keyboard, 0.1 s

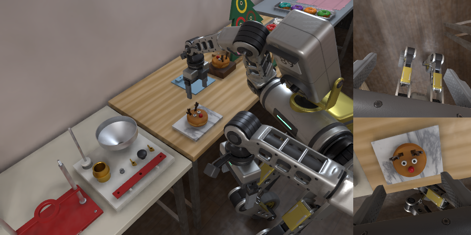R 22 718 949, 0 100 0, 68 0 73, 90. L 100 627 408, 0 100 0, -35 0 94, 110. Base. Camera 909, -6 67 74, 100 9 0

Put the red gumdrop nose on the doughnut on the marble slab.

esc
